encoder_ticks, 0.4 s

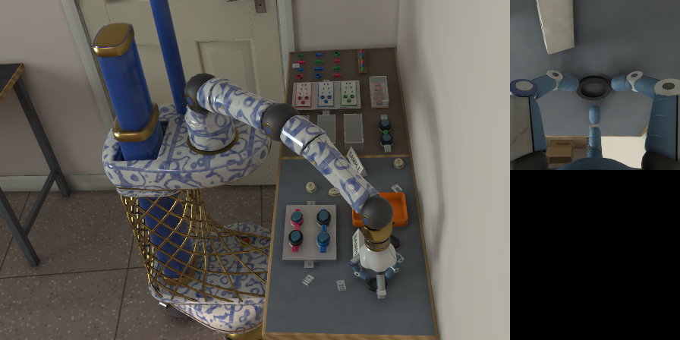R joints 43 74 -3 40 4 64 -20, 537 -447 771, 4 -2 -100, 91 -42 4, 49, tips 0 -33 134, 28 16 133, -28 16 134. Torso joints 500. Base. Camera 451 -1405 2035, -14 73 -67, 99 10 -11
2532,2885,2016,2508,2092,2772,1819,49,0,-33,134,28,16,133,-28,16,134,500,0,0,2048

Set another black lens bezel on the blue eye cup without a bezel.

2531,2903,2017,2501,2093,2761,1820,49,0,-32,133,28,16,134,-28,16,133,500,0,0,2048
